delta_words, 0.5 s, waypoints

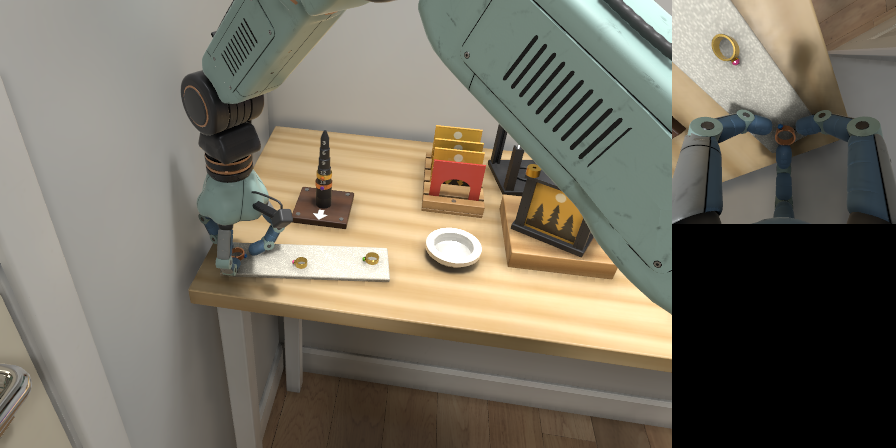R -125 539 615, 0 100 1, -92 0 -38, 29, tips 0 -23 133, 20 11 132, -19 11 132. Base. Camera 546, 2 61 79, 100 -3 0

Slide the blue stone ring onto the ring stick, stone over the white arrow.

R right 0 close 14t500507500i495497500m505497500 B500500500
